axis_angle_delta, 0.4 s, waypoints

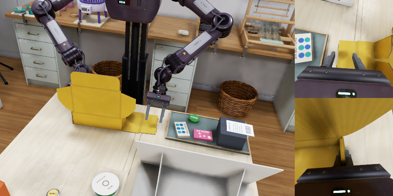R 565 -151 24, 51 1 -86, 2 -100 1, 9. L 520 209 40, 53 -6 -84, 2 -100 8, 56. Base. Camera 1446 263 804, -81 -8 -57, -15 99 8

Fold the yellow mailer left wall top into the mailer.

right position: 0.1 0.0 -0.7; rotation: 0.33 -0.88 -0.33 1.0; gripper: 0.7
left position: 0.0 -0.2 -0.4
base: 0.0 0.0 0.0
